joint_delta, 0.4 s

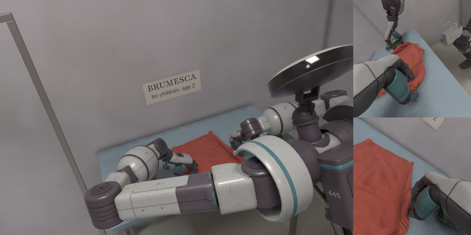R joints 93 43 -87 127 30 -93 95, 614 -80 23, 0 0 -100, 98 -21 0, 32, tips 21 32 154, 30 84 155, 6 84 155. L joints 105 66 -96 109 112 -51 -60, 600 240 21, -1 -1 -100, -1 100 -1, 42, tips 21 -27 153, 30 -89 155, 6 -90 154. Torso joints 420. Base. Camera -385 609 1030, 80 -30 -53, -42 -90 -13

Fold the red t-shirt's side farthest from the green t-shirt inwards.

R500500500500500500500482t500510500i500491500m500490500 L499498499501496501504484t500492500i500510500m500509500 B500500500
